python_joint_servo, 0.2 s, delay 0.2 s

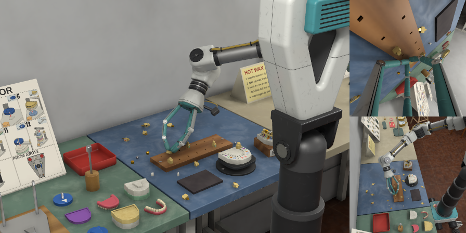R joints 56 29 -77 69 109 -65 -89, 551 -22 27, -23 65 -73, -30 66 69, 2, tips 0 -1 197, 10 4 198, -10 4 198. Torso joints 515. Base. Camera -753 878 869, 74 -52 -42, -58 -82 -1
arm.servo_j([0.973, 0.502, -1.351, 1.197, 1.896, -1.135, -1.559])
arm.gripper.move(0.002)
arm.move_thumb(0.000, -0.001, 0.197)
arm.move_index(0.010, 0.004, 0.198)
arm.move_middle(-0.010, 0.004, 0.198)
torso.move(0.515)
base.move(0.000, 0.000, 0.000)

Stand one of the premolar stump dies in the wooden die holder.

arm.servo_j([0.973, 0.500, -1.350, 1.190, 1.898, -1.137, -1.563])
arm.gripper.move(0.028)
arm.move_thumb(0.000, -0.022, 0.200)
arm.move_index(0.017, 0.010, 0.200)
arm.move_middle(-0.017, 0.010, 0.200)
